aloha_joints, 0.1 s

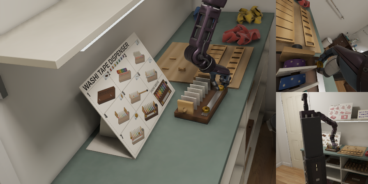R joints 0 62 -58 69 -98 68 5, 104 -428 45, -3 6 -100, -99 13 4, 17, tips 9 25 104, 21 54 105, 7 56 106, -9 36 47, -18 35 43. Torso joints 928. Base. Camera 847 486 785, -33 -78 -53, -87 47 -14
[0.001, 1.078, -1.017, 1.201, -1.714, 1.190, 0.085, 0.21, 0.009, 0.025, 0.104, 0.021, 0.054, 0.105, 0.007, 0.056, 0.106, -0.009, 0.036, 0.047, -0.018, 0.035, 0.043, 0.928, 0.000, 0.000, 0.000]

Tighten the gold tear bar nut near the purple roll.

[-0.021, 1.072, -0.970, 1.127, -1.591, 1.187, 0.092, 0.02, 0.021, 0.056, 0.089, 0.017, 0.038, 0.099, 0.004, 0.039, 0.098, -0.009, 0.036, 0.046, -0.018, 0.034, 0.043, 0.928, 0.000, 0.000, 0.000]
